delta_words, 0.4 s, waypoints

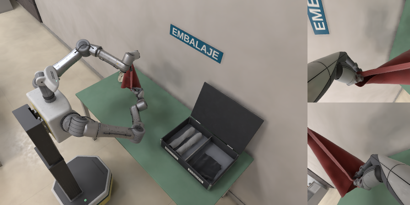R -152 1400 1407, -76 20 61, 63 0 78, 0, tips 17 43 135, 25 53 135, 7 54 136, -11 51 131. L -159 1111 1478, -48 58 66, -81 0 -59, 0, tips 18 -47 135, 26 -57 137, 6 -53 135, -11 -52 132. Base. Camera 1603, 2 75 67, 100 -2 0

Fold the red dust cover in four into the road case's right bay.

R right 4 up 3 near 3 tipnear 1 tipright 1t504531486i495482492m499491495r500500500 L left 1 down 1 away 1 tipright 1t503471486i495521491m500508496r500499500 B500500500
